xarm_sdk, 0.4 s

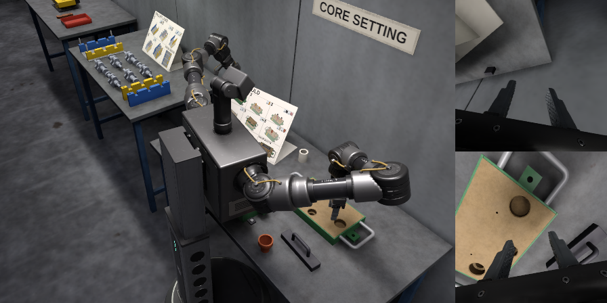R 392 -262 131, 0 0 -100, -49 -87 0, 56. L 488 720 165, 45 -21 -87, 43 90 0, 50. Base. Camera -391 -1009 1269, 32 70 -64, 90 -43 -1
right.set_servo_cartesian([391.6, -261.9, 130.7, -179.9, 0.2, -29.4])
right.set_gripper_position(431)
left.set_servo_cartesian([488.2, 719.7, 164.7, -179.9, 29.7, 154.6])
left.set_gripper_position(383)
base.move(0.0, 0.0, 0.0)

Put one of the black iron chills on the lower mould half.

right.set_servo_cartesian([389.8, -260.0, 131.7, -179.9, 0.0, -29.4])
left.set_servo_cartesian([484.1, 721.9, 165.5, -179.9, 29.9, 154.7])
base.move(5.8, 0.0, -0.6)
